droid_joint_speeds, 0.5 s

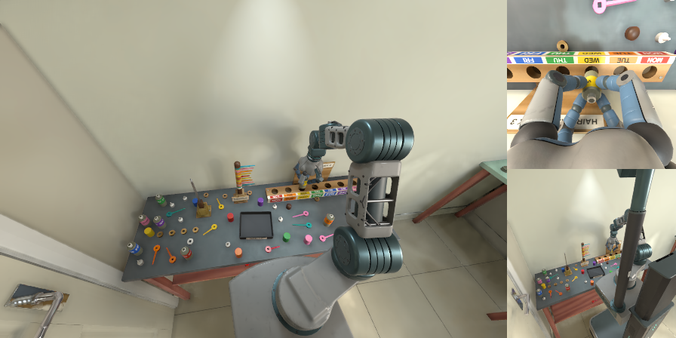R joints 74 -64 28 106 0 41 -49, 504 -230 110, 8 -1 -100, 77 63 6, 28, tips 0 -23 157, 24 0 157, 0 23 157, -23 0 157. Torso joints 577. Base. Camera 17 145 789, 66 -16 -73, -23 -97 0

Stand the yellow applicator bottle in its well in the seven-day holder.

[0.00, -0.01, 0.07, 0.04, 0.00, -0.11, 0.00, 0.92, 0.000, 0.000, 0.000, 0.000, 0.000, 0.000, 0.000, 0.000, 0.000, 0.000, 0.000, 0.000, 0.000, 0.000, 0.000, 0.000]
